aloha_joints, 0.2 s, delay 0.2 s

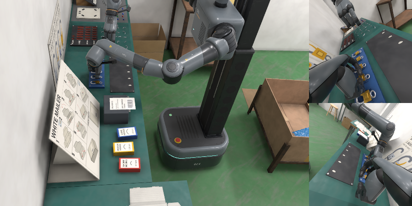R joints 78 69 -86 86 -51 51 122, 572 -123 101, 0 -1 -100, 24 97 -1, 4, tips 17 32 107, 25 61 109, 6 44 75, -13 40 67. L joints 62 35 -48 66 93 -72 -52, 668 85 26, 0 2 -100, -11 99 2, 0, tips 17 -36 108, 25 -57 109, 6 -45 63, -13 -42 57. Torso joints 547. Camera 687 1324 1040, -20 -69 -69, -98 17 11
[1.076, 0.614, -0.834, 1.160, 1.622, -1.251, -0.903, 0.00, 0.017, -0.036, 0.108, 0.025, -0.057, 0.109, 0.006, -0.045, 0.063, -0.013, -0.042, 0.057, 1.363, 1.197, -1.492, 1.510, -0.891, 0.897, 2.128, 0.04, 0.017, 0.032, 0.107, 0.025, 0.061, 0.109, 0.006, 0.044, 0.075, -0.013, 0.040, 0.067, 0.547]

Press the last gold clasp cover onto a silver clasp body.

[1.062, 0.622, -0.837, 1.184, 1.603, -1.226, -0.861, 0.00, 0.019, -0.041, 0.104, 0.025, -0.052, 0.106, 0.006, -0.045, 0.064, -0.013, -0.042, 0.057, 1.363, 1.197, -1.492, 1.509, -0.891, 0.897, 2.127, 0.04, 0.017, 0.031, 0.107, 0.025, 0.061, 0.109, 0.006, 0.043, 0.075, -0.013, 0.040, 0.066, 0.547]
